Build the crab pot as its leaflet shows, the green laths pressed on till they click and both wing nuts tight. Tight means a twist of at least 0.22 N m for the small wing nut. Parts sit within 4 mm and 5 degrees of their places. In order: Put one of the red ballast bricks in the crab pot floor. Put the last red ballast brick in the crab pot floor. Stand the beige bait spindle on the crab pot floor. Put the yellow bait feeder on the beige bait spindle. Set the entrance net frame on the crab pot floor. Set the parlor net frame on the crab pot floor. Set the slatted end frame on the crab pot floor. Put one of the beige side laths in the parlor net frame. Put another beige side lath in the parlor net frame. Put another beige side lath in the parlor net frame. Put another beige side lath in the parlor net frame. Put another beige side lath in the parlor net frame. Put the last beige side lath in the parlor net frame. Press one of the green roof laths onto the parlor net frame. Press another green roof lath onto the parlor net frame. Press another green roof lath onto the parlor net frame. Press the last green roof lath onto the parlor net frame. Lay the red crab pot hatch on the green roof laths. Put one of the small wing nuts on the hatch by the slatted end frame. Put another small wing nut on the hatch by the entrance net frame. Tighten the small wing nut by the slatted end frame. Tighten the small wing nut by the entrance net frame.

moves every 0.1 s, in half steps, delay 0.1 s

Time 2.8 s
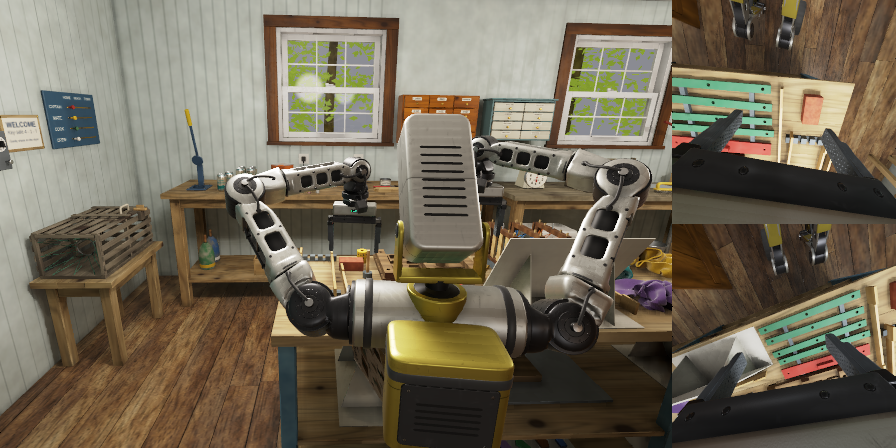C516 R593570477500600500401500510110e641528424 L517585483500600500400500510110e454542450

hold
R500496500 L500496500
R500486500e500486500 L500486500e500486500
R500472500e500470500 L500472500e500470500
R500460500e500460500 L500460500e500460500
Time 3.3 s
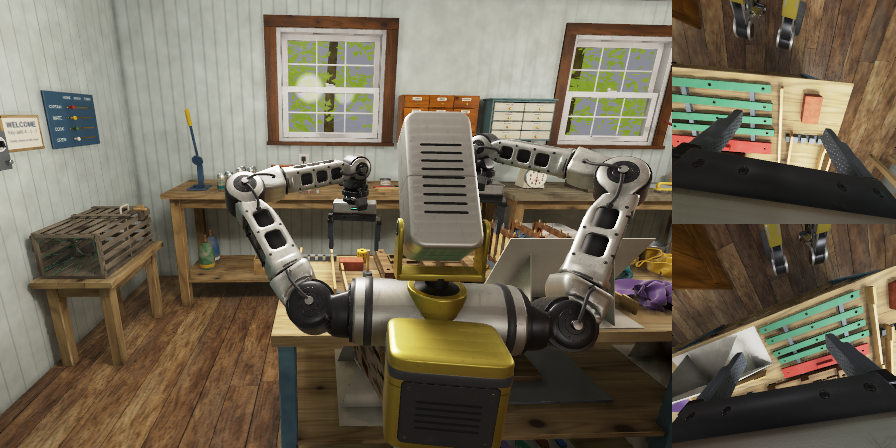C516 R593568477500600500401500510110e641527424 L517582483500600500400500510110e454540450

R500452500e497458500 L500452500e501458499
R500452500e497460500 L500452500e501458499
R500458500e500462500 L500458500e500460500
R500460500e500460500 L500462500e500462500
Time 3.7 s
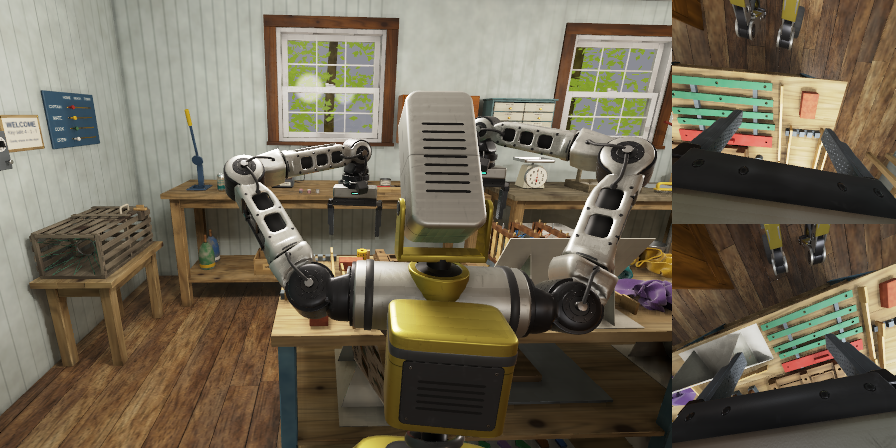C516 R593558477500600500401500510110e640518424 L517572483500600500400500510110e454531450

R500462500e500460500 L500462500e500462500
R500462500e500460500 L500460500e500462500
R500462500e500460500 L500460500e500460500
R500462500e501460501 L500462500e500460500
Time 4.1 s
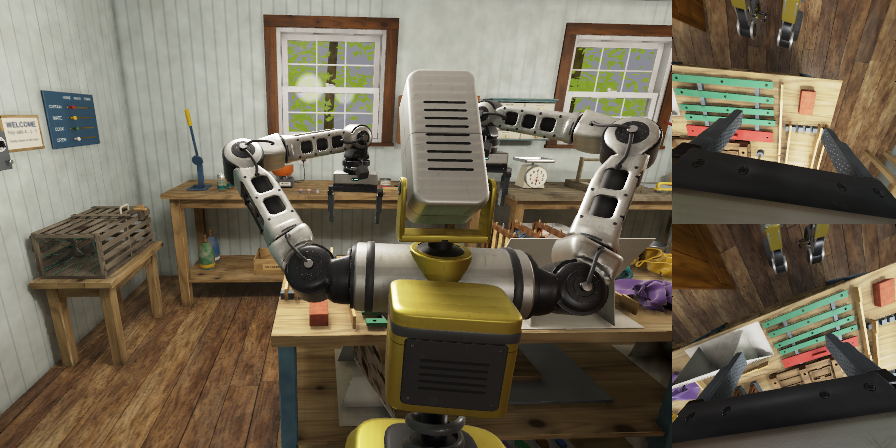C516 R594549477500600500401500510110e640509424 L517563483500600500400500510110e454523450

R500458500e500460500 L500460500e500460500
R500460500e500460500 L500462500e500462500
R500462500e500460500 L500462500e500462500
R500466500e503462500 L500466500e499462501
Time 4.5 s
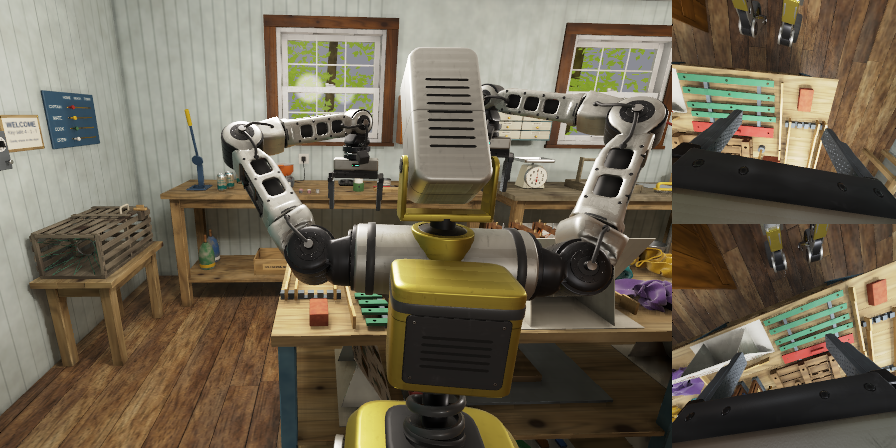C516 R593540477500600500401500510110e640500424 L517555483500600500400500510110e454514450

R500476500e504464501 L500476500e499466501
R500490500 L500488500
hold
hold
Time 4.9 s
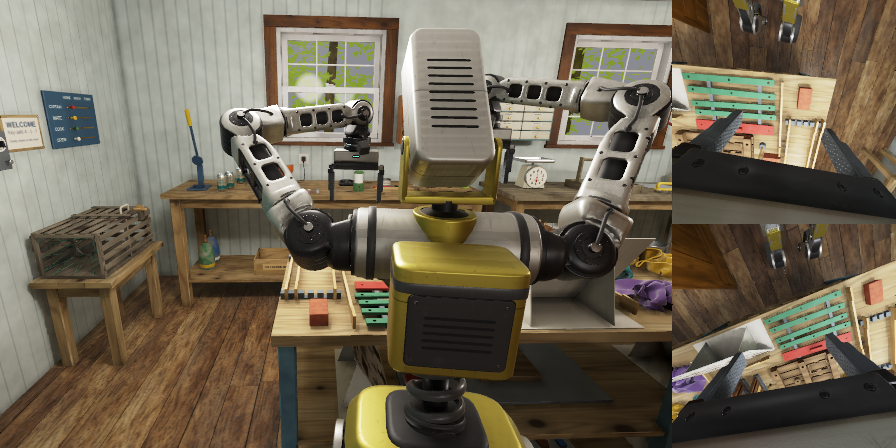C516 R594536477500600500401500510110e641493424 L517551483500600500400500510110e454507450

L500498500
hold
hold
B500500503
B500500510
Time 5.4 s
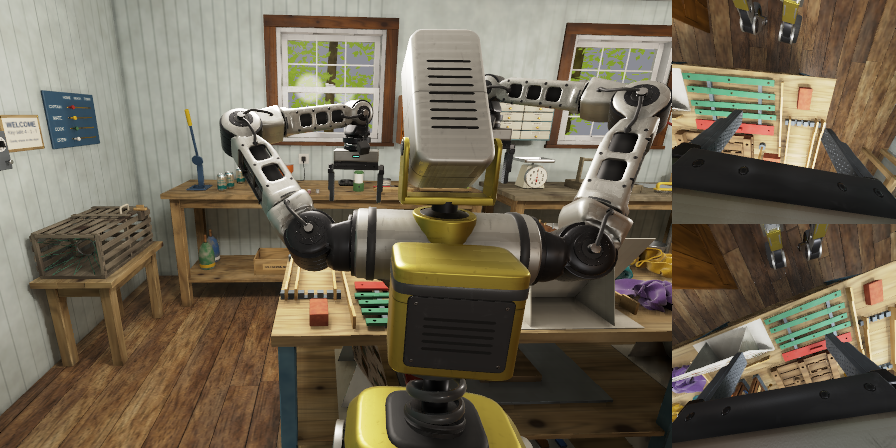C516 R593536477500600500401500510110e641493424 L517550483500600500400500510110e454507450

B500500520
B500500528
R497498500 B500500536
B500500544
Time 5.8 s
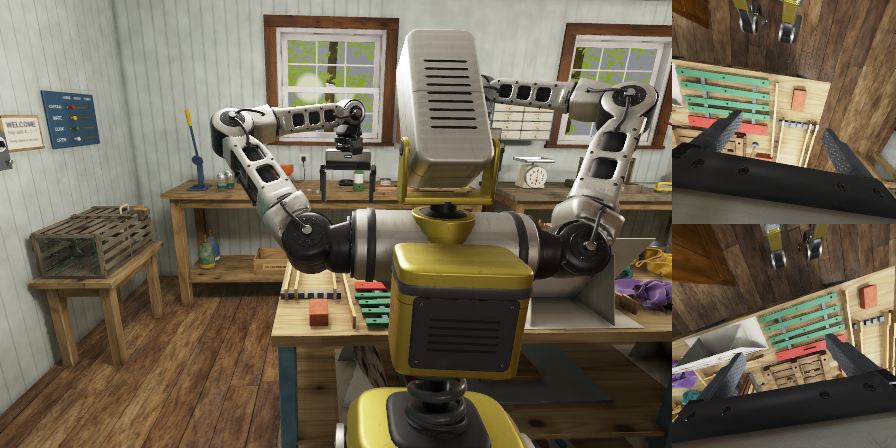C516 R587536480500600500400500503110e639493429 L510550481500600500400500503110e450507445

L499500499 B500500551
B500500558
B500500563
R499500501 B500500568
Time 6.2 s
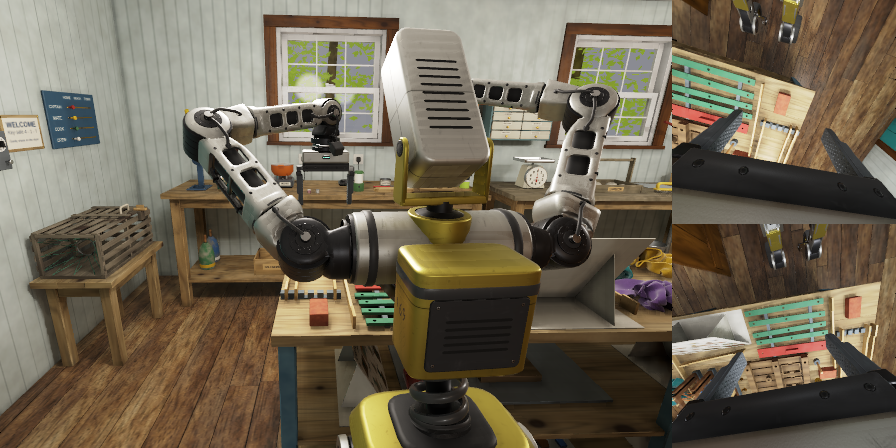C516 R571536485500600500401500487110e631493443 L495550473500600500401500487110e442507429

B500500573
L497500500 B500500576
B500500578
B500500580
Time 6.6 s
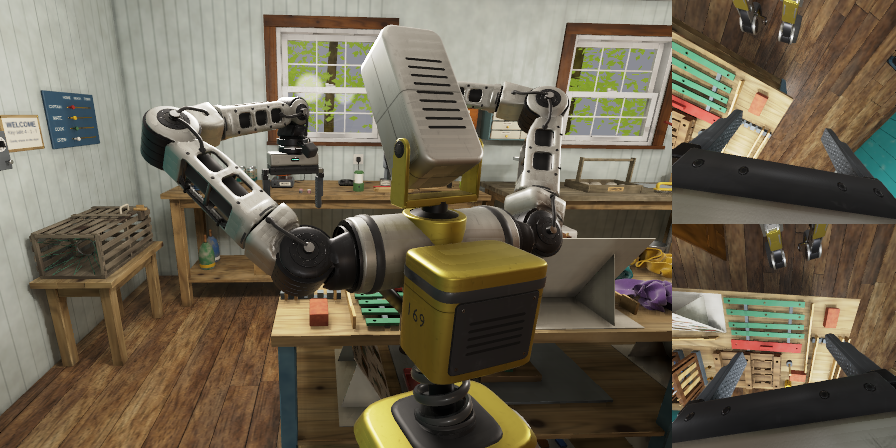C516 R548536488500600500406500465110e616493460 L477550459500600500406500465110e436507405

B500500581
B500500580
B500500578
B500500576
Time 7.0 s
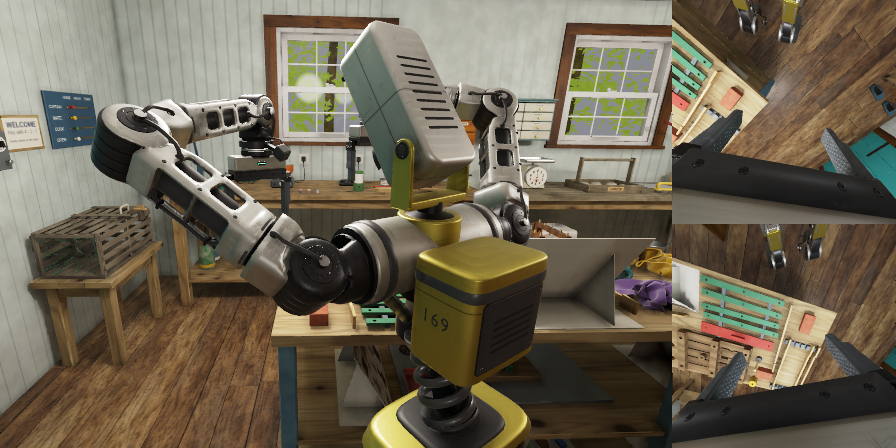C516 R520536484500600500420500440110e591493477 L460551437500600500420500440110e436507370

B500500573
B500500569
B500500564
L501500501 B500500558
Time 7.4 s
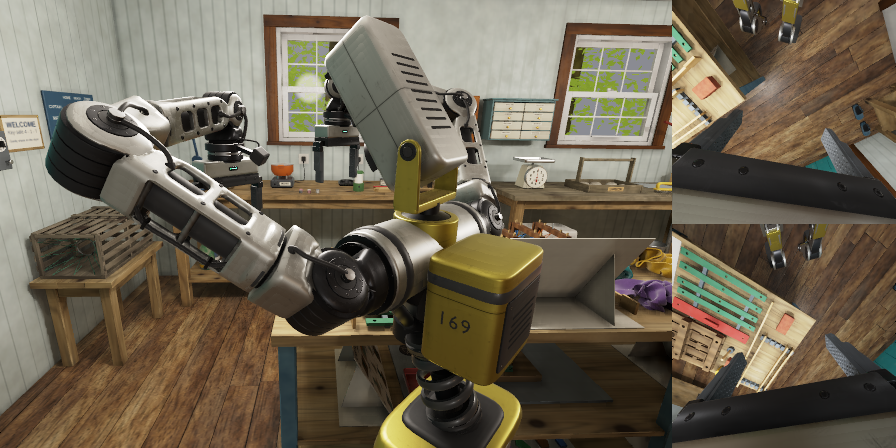C516 R502536477500600500433500426110e576493483 L452550419500600500433500426110e440507351

B500500551
B500500544
R501500501 B500500536
B500500528
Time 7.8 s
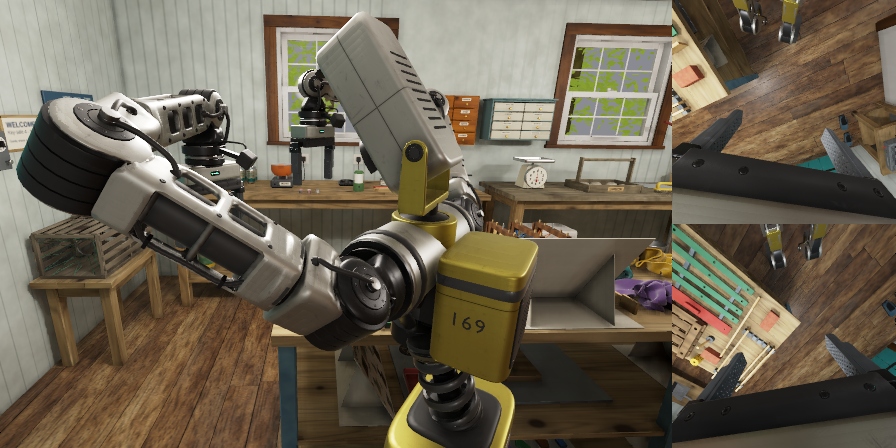C516 R488536469500600500445500416110e557493487 L448551403500600500446500416110e449507332

B500500520
R501500501 B500500512
L500500503 B503500504
B512500500
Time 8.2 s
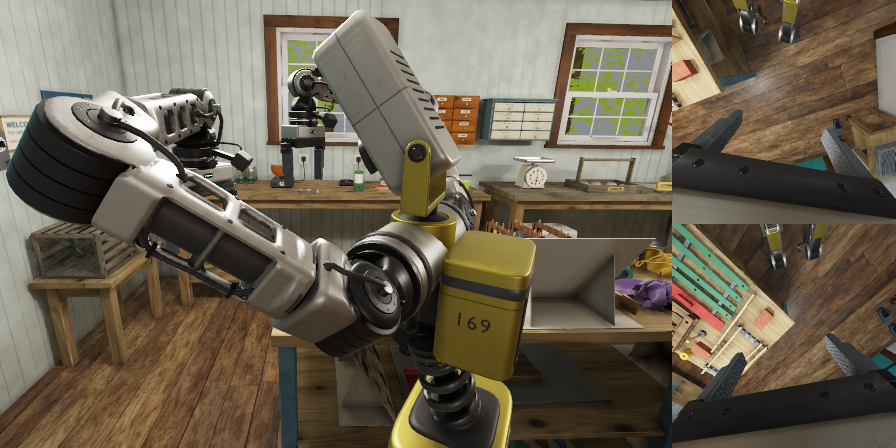C516 R485536466500600500449500414110e553493487 L448550399500600500449500414110e451507328

B523500499
B527500500
B519500500
B507500496
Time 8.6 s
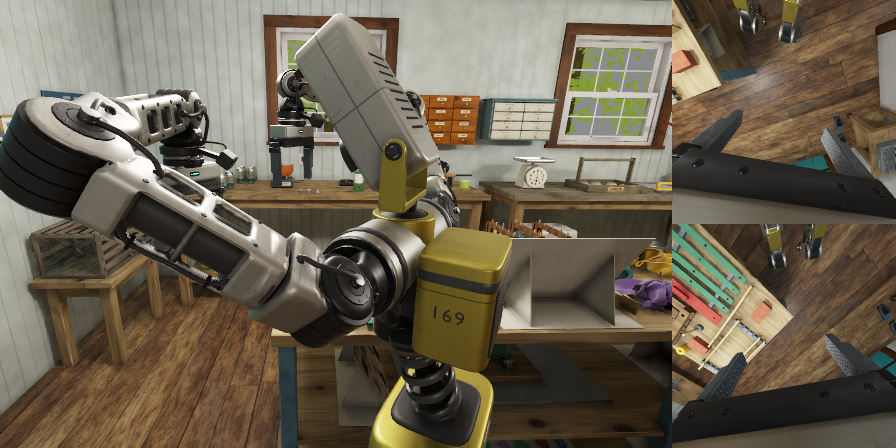C516 R477536472500600500449500414110e547493491 L439551405500600500449500414110e444507333

B499500483
B498500465
R502502504 L500500503 B499500450
L499500504 B500500441
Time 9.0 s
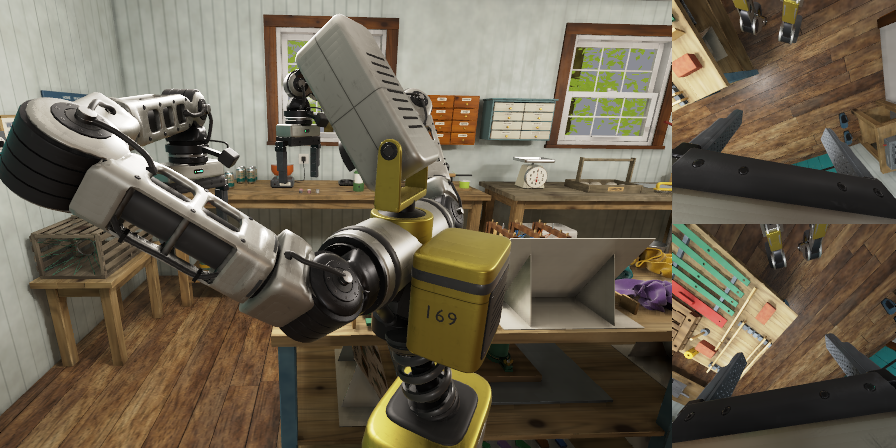C516 R485536477500600500441500419110e555494491 L441551414500600500441500419110e437507343

B500500441
B500500447
B500500459
R499500499 B501500476
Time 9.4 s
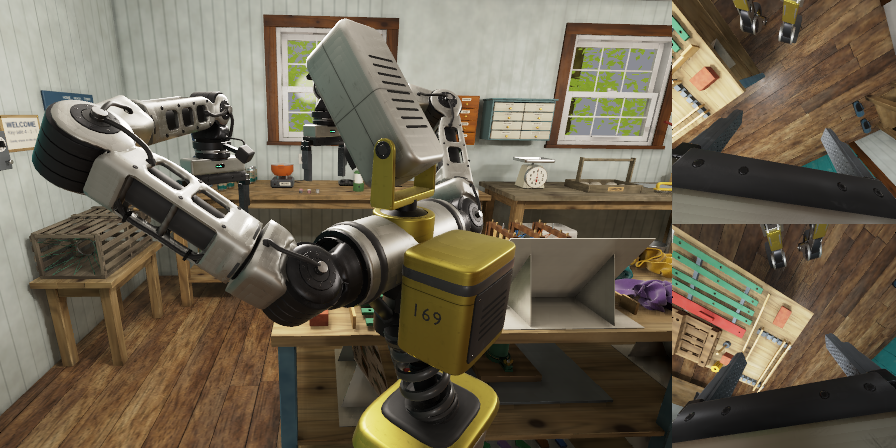C516 R499536484500600500429500429110e568494488 L446550429500600500430500429110e432507357

hold
R497498497
hold
R500500500
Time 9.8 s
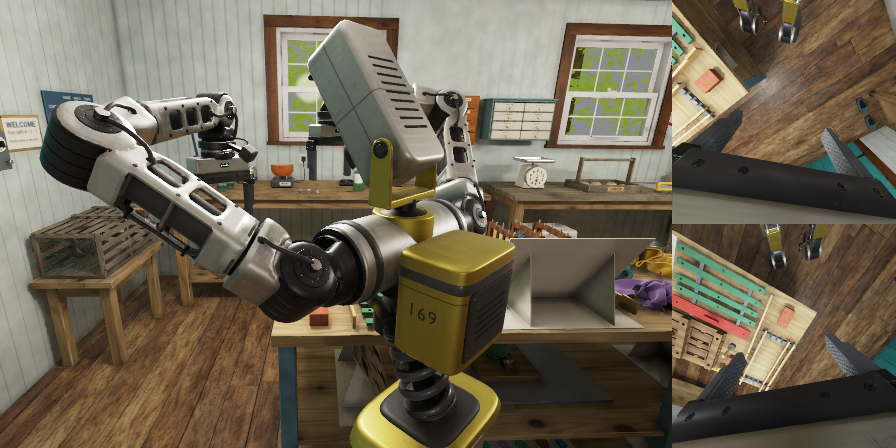C516 R500536485500600500428500431110e572493487 L446550431500600500428500431110e430507362

L500500500
hold
hold
hold
R497512503500506500500 L490492493500496500500
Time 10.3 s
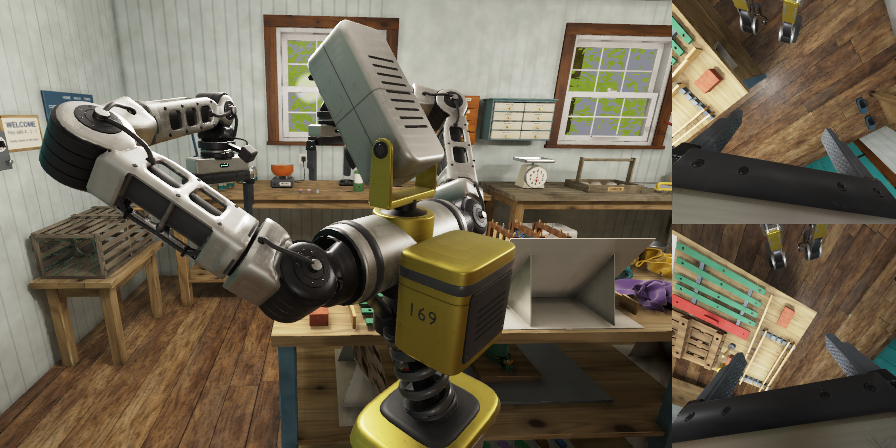C516 R501536485500600500428500431110e572493487 L446550431500600500428500431110e430507362

R496526504500512500500 L477486484500490500500
R493552507500516500500 L459494468500482500500
R491578510500522500470e494528530 L441508455500474500500
R489598512500526500500e492532533 L428522443500468500500
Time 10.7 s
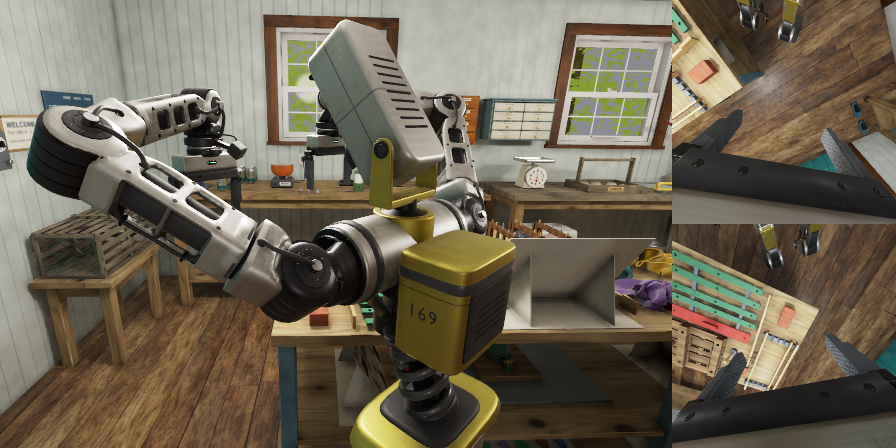C516 R500544487500600500421500439110e571495489 L439549426500600500435500424110e429509358

R488608513500528500500e487526526 L423530433500466500500
R488612513500530500500e483524522 L423536427500464500500
R489614512500528500500e478540534 L426540427499464501500
R489616512500528500500e477552541 L430544426499466501500
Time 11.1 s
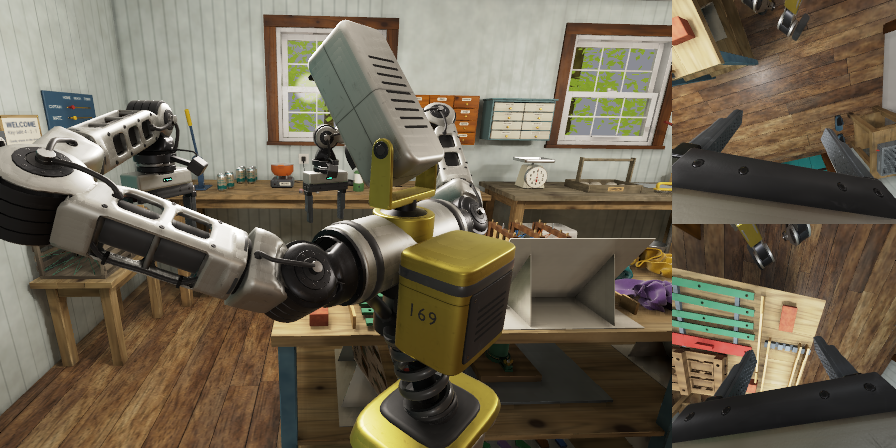C516 R497568490500600500410500457080e568501495 L422556411500600501458501409110e427518343

R488616513501528501500e472558540 L432546423500468500500
R489616512501526501500e474564538 L437550421500466500500
R491616510500524500500e470564533 L441554422499468501500
R492618512500524500500e470570530 L448554432499472501500
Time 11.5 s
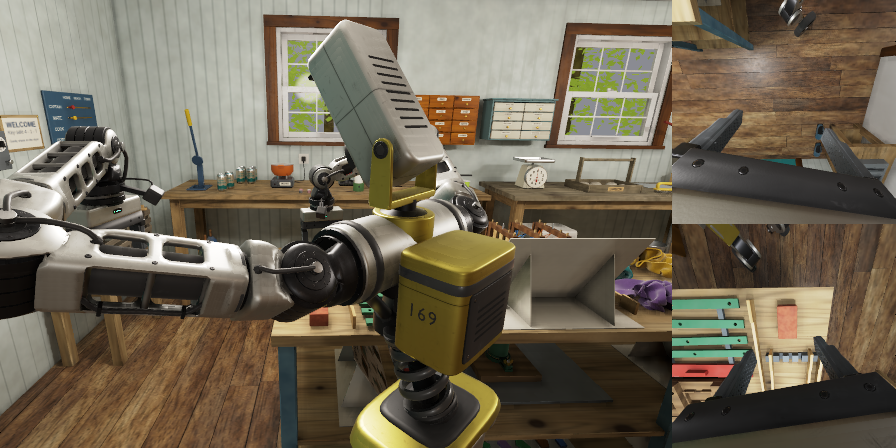C516 R495594492500600500403500477080e562514504 L408567394500600501483501402110e427531329

R491616510501522501500e470570524 L459550444499478501500
R492606509500518503500e474570520 L474542463499486501500
R495590506499514501500e482564516 L488530481500492500500
R499566504e486546509 L497516492
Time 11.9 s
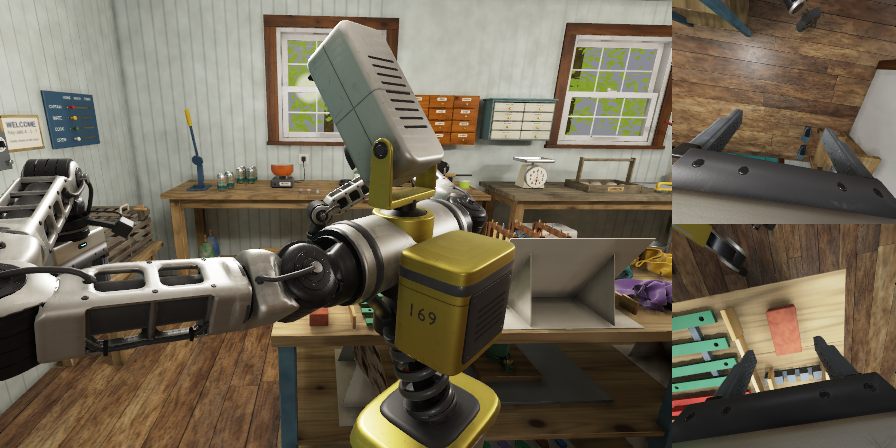C516 R493619494500600500400500492080e556529509 L400577384500600500497500400110e430541321

R499542501501502501500 L500506497
R500520500
hold
hold
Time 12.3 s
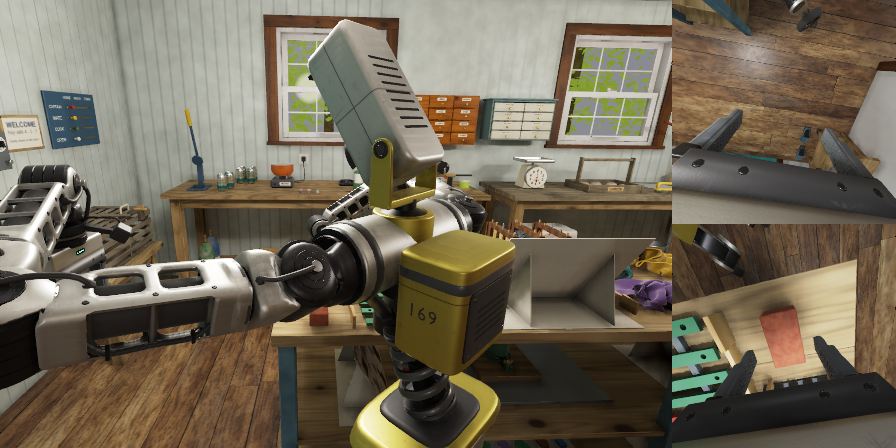C516 R493627495500600500400500494080e553536511 L400578383500600500498500400110e430542320

hold
hold
R500516500500500500496
R499532501e496530504
R499542501e493542505
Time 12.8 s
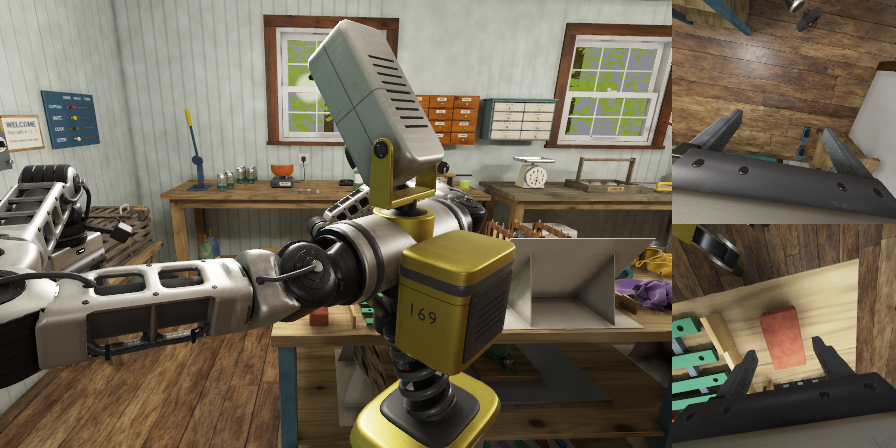C516 R493629495500600500400500494076e553537511 L400578383500600500498500400110e430542320

R500542500e494536503
R499536499
R500530500
R500518500
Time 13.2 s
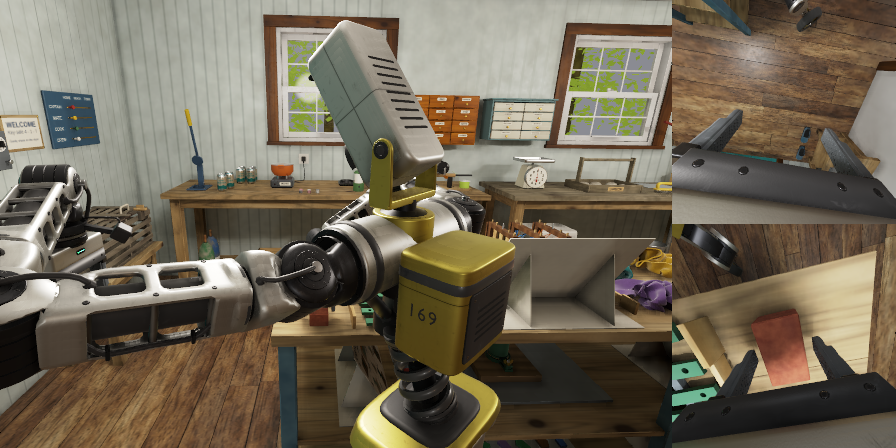C516 R492639495500600500400500494076e551545512 L400578383500600500498500400110e430542320

R500506500
hold
R500500500500500500460
R501500501500500500460
R500500500500500500460
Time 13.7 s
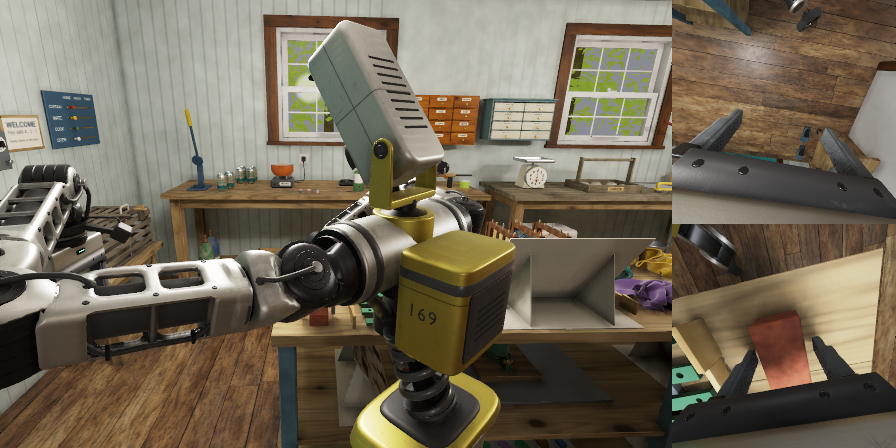C516 R492639495500600500400500494074e551546512 L400578383500600500498500400110e430542320

R500500500500500500490
R500500500500500500490
R500500500500500500490
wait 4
R501480501
R503456503500502500500
